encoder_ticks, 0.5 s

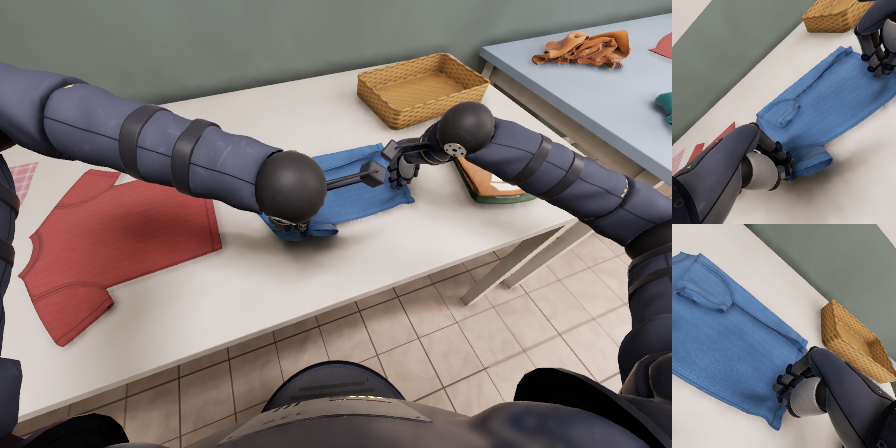R joints 60 51 -59 118 -129 80 -133, 519 -177 29, -5 -1 -100, 97 23 -5, 0, tips 13 45 122, 23 51 126, 3 51 126, -13 51 122, -28 52 109. L joints 103 20 -101 129 66 -96 122, 406 31 60, -5 -1 -100, -97 -23 5, 0, tips 14 -45 123, 23 -51 126, 5 -46 124, -13 -48 122, -28 -50 110. Torso joints 561. Base. Head -5 55. Camera 122 -6 461, 57 -5 -82, -9 -100 0
2728,2625,1371,3396,586,2960,532,0,13,45,122,23,51,126,3,51,126,-13,51,122,-28,52,109,3218,2273,895,3512,2800,961,3439,0,14,-45,123,23,-51,126,5,-46,124,-13,-48,122,-28,-50,110,561,0,0,2048,1992,2673

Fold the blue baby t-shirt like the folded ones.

2724,2635,1372,3415,578,2959,541,36,13,19,124,23,74,126,4,73,126,-13,73,122,-28,74,109,3232,2297,919,3489,2829,973,3390,0,20,-75,106,18,-30,116,5,-39,120,-13,-47,122,-28,-49,110,561,0,0,2048,1991,2673
